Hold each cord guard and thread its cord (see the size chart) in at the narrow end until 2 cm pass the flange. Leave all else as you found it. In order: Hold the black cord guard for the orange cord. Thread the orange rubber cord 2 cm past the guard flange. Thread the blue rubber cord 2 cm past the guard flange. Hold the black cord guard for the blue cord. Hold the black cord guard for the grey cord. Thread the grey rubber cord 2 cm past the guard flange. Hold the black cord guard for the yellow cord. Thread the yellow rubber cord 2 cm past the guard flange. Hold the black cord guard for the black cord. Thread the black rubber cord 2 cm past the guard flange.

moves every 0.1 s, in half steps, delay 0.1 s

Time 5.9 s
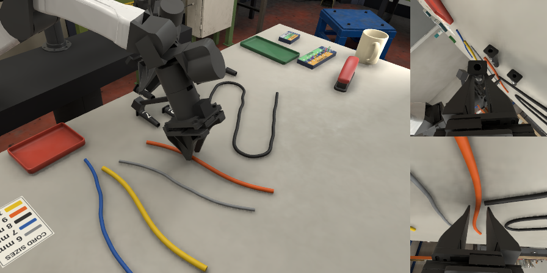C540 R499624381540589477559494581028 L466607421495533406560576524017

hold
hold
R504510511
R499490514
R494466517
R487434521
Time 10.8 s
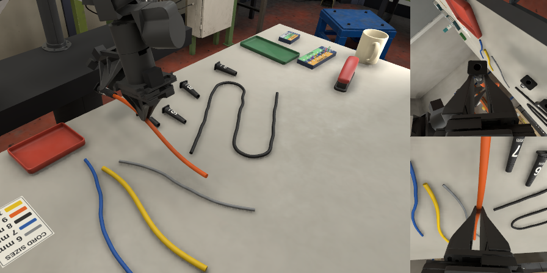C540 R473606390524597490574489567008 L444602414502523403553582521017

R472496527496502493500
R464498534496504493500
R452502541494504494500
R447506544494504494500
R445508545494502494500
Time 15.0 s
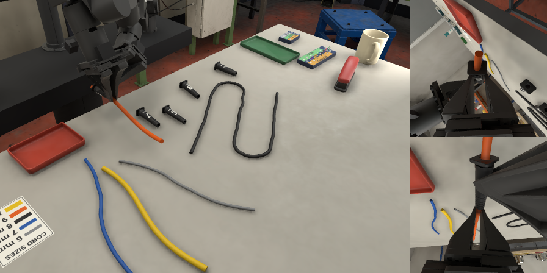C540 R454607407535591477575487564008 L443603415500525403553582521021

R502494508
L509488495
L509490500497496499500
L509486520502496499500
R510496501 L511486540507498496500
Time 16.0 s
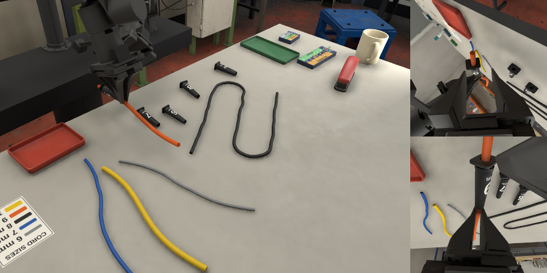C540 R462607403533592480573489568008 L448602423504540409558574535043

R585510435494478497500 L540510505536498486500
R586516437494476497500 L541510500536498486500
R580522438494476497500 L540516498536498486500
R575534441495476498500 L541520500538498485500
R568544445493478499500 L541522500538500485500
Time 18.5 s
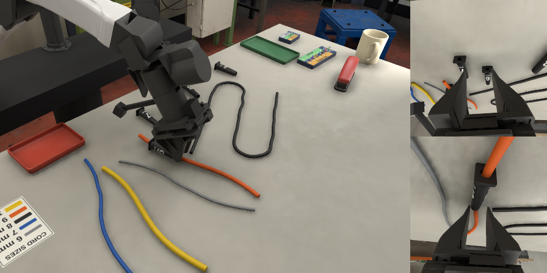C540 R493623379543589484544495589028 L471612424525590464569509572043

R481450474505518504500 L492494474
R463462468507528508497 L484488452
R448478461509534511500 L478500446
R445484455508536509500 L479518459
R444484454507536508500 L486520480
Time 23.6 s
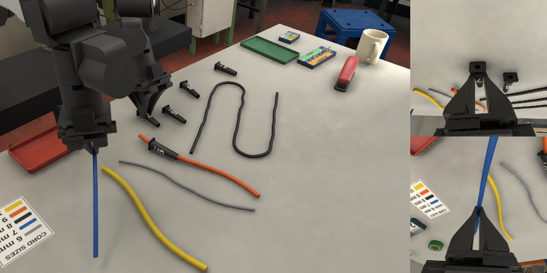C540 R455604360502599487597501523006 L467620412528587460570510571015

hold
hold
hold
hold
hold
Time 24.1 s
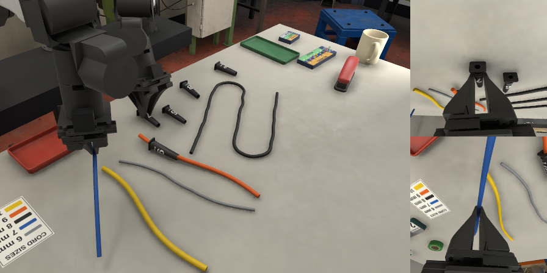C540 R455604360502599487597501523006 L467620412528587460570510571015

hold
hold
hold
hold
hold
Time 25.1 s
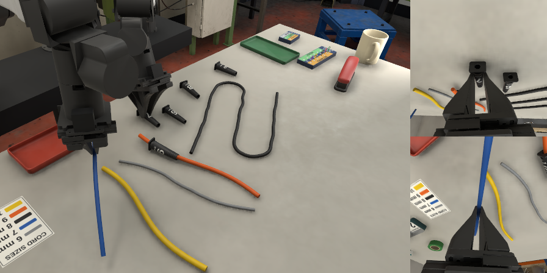C540 R455604360502599487597501523006 L467620412528587460570510571015

R514492513495500496500 L497472499497502502500
R525488525492498493500 L492450498493504504500
R531490526486494487500 L482446496485508511500
R530492517479490480500 L484456495479508519500
R525494511475488477500 L474468499475512525500
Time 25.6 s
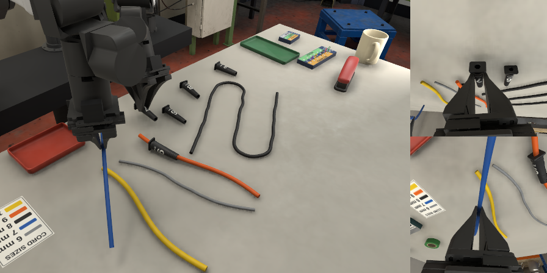C540 R459603364507598482597498525006 L466614412525586456571515569015

R522494510475488475500 L471474498474512526500
R520494514475488475500 L469480499475512525500
R515496519475488477500 L469484497474512524500
R512496521475488477500 L466488496474512524500
R508496518478488478500 L463490500475512525500
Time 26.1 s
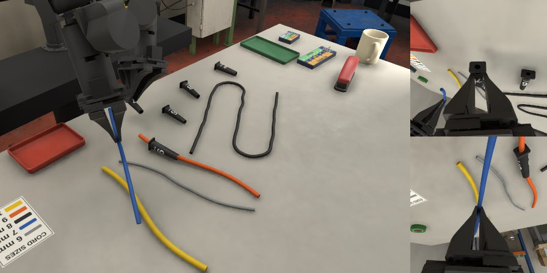C540 R465602367530589465592484537006 L459609411501577437571544555015

R504496511484492484500 L462490498475514525500
L465490499475514525500
L466492496474512526500
L466492496474512526500
L466494496474512524500
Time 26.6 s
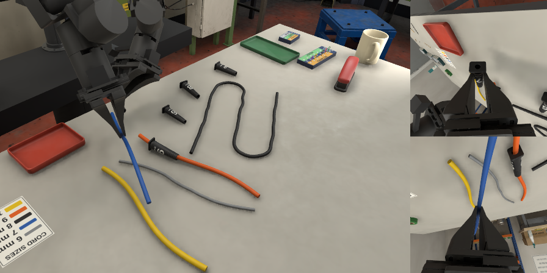C540 R467602370541581458587479544006 L450608411478560423564568536015

R499494503 L466492492474512524500
R498494505493496495500 L478496490480510521500
R497496506491494492500 L491500489487508517500
R498496505492496493500 L497504495494506510500
hold
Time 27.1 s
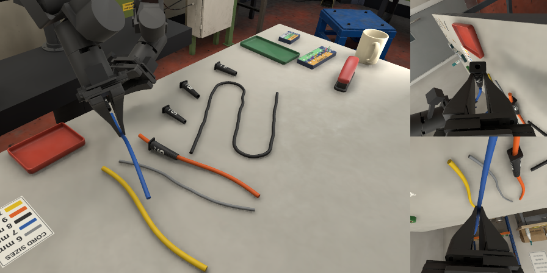C540 R466602371544579456586478546006 L444606408462539416553584515015

hold
hold
hold
hold
L506502494500500500509
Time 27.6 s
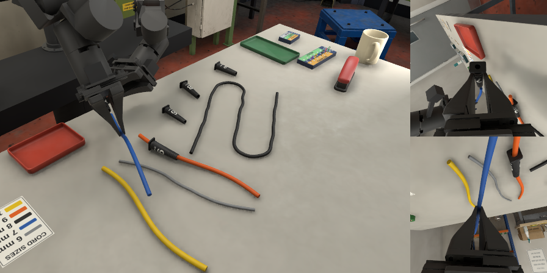C540 R466603371544578456586478547006 L443607408461538416552584514015

L510504490
L509504488
L507502492
hold
hold
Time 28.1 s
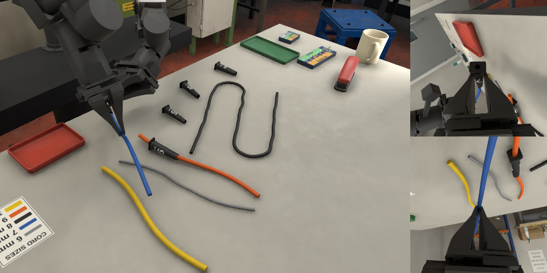C540 R466603371544578456586478547006 L445607407461538416552584514016

hold
R499494503
R499494507
hold
R502496503
hold
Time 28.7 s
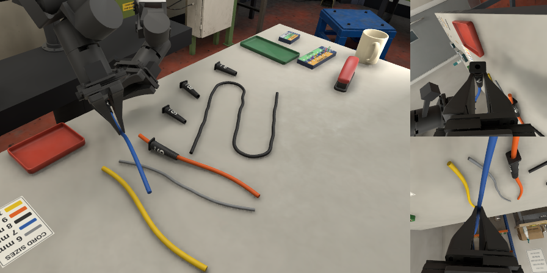C540 R466603372545578456585478547006 L445607407461538416552584514016

hold
hold
hold
hold
R501494502
R500494504
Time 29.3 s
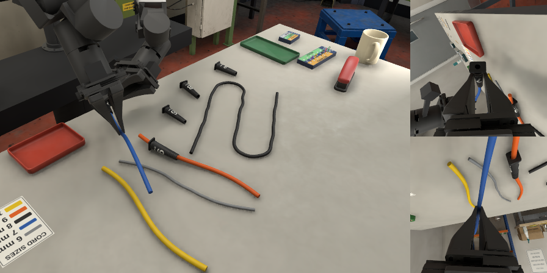C540 R466603372544578456585478547006 L445607407461538416552584514016

R497496511
R495496516
R492498523501498497500
R492502530502496499500
R487506537505494502500
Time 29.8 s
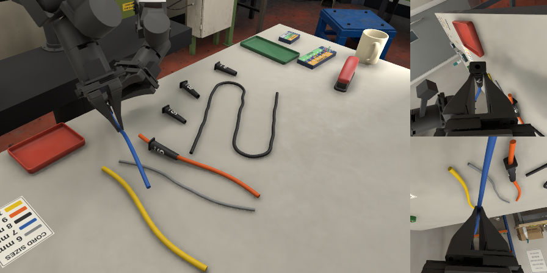C540 R465603375545578456585478548006 L445607407461538416552584514016

R485510546506492503500
R475518553510494506500
R468526557515496510500
R464534557521498513500
R464536557523498517500
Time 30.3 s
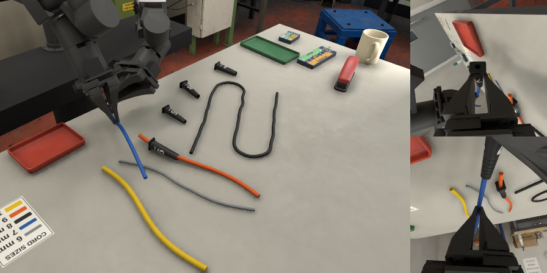C540 R460607386543583464584478550006 L445607407461538416552584514016

R461530557523498517500
R463522553520498514500
R467518547517498513500
R472516536513496511500
R477514529
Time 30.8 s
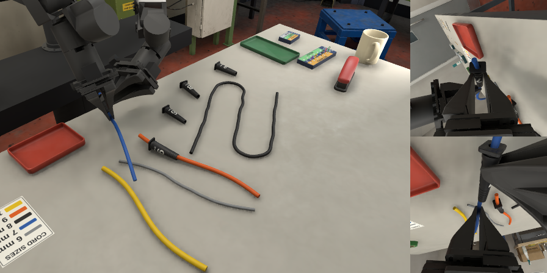C540 R455611394538588473586477546006 L444608407460539417551585515016

hold
hold
hold
hold
R489504513 L505496493497498499490
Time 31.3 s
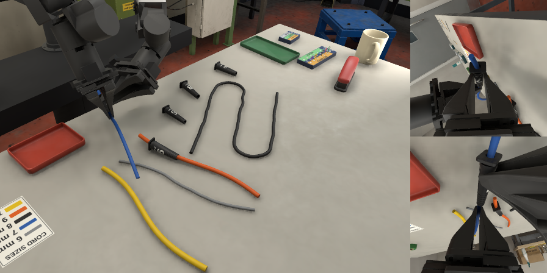C540 R455611396538589475585477547006 L444608407460539417551585515016

R495498512 L505496493497498499527
R499498510
hold
hold
L507494496
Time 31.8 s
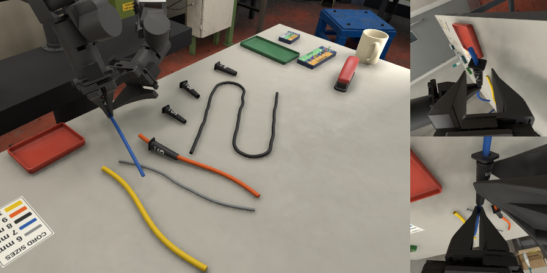C540 R454611396535591477586479547006 L444608407460540417551585516043

L517488513498498497500
R503496501 L527480531503496494500
R502492478503500501500 L537480537514494488500
R502490451502500503500 L540484530521492484500
R498494420505504509500 L544492525527490482500
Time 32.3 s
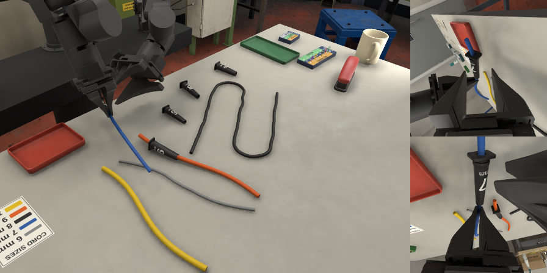C540 R454610395534591478586479547006 L449606412463544418554582520043

R495500406505508513500 L548496519529490481500
R492506401507508517500 L551498513529490479500
R491508399507508517500 L554498506528490477500
R491512399507508517500 L555502503528490480500
R492518401507510517500 L556508501530490480500
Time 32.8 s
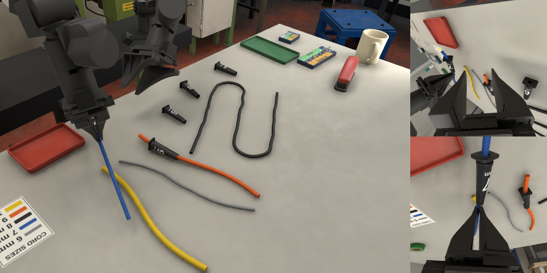C540 R453611371521596480591488540006 L461605417481570431564562545043

R493530403507510517500 L556514501530490480500
R492542413507508517500 L556514501530490480500
R492552438506506515500 L554514502530490480500
R493554463507506512500 L552514498532490479500
R494544481505504509500 L552518498532490479500
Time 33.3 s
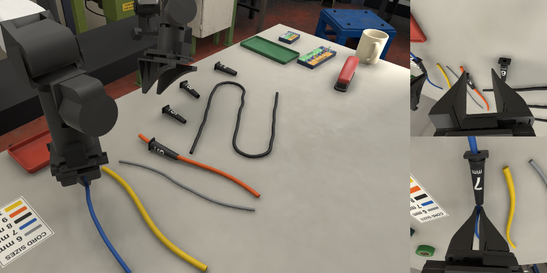C540 R452618352508598484594497534006 L473607417497586448568540562043

R498528492502502503520 L551522501530490480493
R500512496 L533524502525492483500
L521524504519494489500
L512518505512496493500
hold
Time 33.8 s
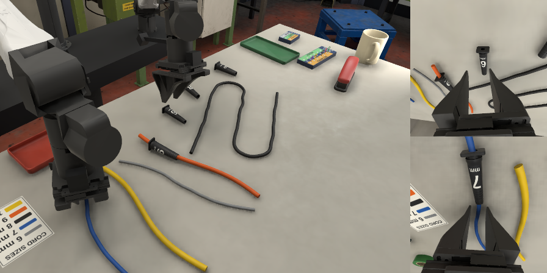C540 R451624349505599486595500532026 L483611416513594468567515573036

hold
hold
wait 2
R505480497500498500500 L497516499496500498500
R515456498497494499500 L497530499493502495500
R530446504493486495500 L497536502493502492500
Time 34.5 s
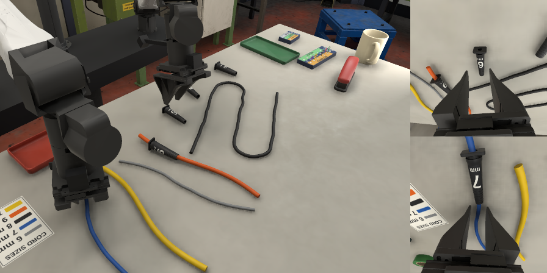C540 R452623350505599486594500533026 L483613416515594469567513573036

R547456517491474492500 L497528499493502492500
R558472529491468492500 L499518498
R566478531490468490500 L500512500496502498464
R570486534491468489500
R568494535491468489500
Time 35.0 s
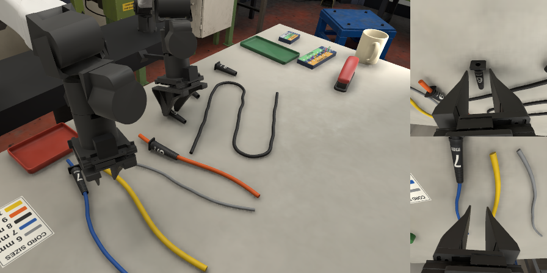C540 R463613354515597481586497551026 L483621417518592466568513572029

R567502538490468490500
R567506538490470490500
R567510538490468490500
R564516535490468490500
R550520527492474491500
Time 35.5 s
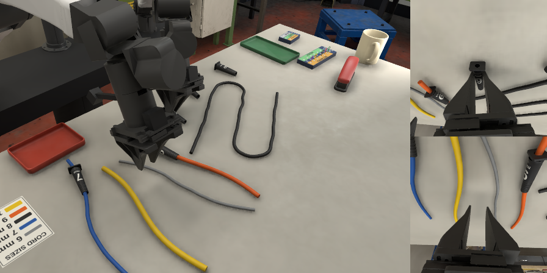C540 R479612362529593479569495572026 L483621417518592466569513572014

R533524518494482494500
R516522512497488499500
R505514504
hold
hold
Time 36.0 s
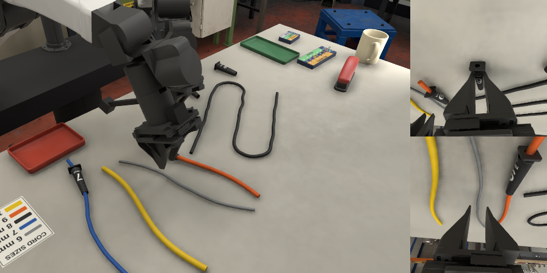C540 R487616366537591479558496582026 L483621417518592466569513572014

R502522503502500503500 L495472498495502503500
R504540507503502505500 L489452497491502508500
R502548508504502507500 L480448497484506516500
R499544507503502505500 L477458497479510524500
R499534503502502503500 L474468499476510527500
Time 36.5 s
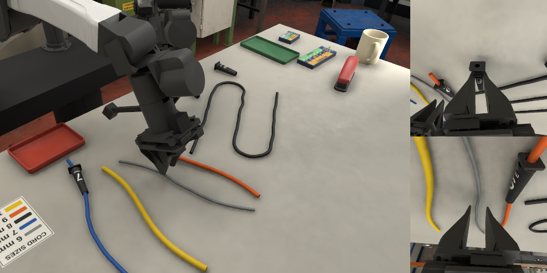C540 R487621367534592480559496581026 L481615416513591461569520570014

R501524502501502502474 L469476499475510528500
L466480501475510528500
L463484500475510528500
L463484500473510529500
L462486501473510529500
